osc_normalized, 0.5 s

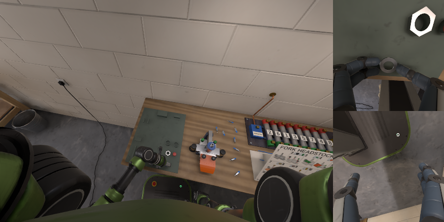R 31 -206 538, 8 -3 -100, 95 -29 9, 126, tips 0 -75 146, 12 74 147, -12 74 147. L 245 60 827, 0 -2 -100, -12 -99 2, 31, tips 0 23 127, 12 -25 129, -12 -25 129. Base. Camera 99 6 1727, 53 4 -84, 8 -100 0

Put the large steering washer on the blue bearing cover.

[0.000, 0.000, 0.000, 0.000, 0.000, 0.000, -1.00, 0.000, 0.000, 0.000, 0.000, 0.000, 0.000, 0.000, 0.000, 0.000, 0.001, 0.001, 0.004, 0.000, 0.000, 0.000, 0.35, 0.000, 0.065, 0.028, 0.000, -0.036, 0.015, 0.000, -0.033, 0.014, 0.000, 0.000, 0.000]
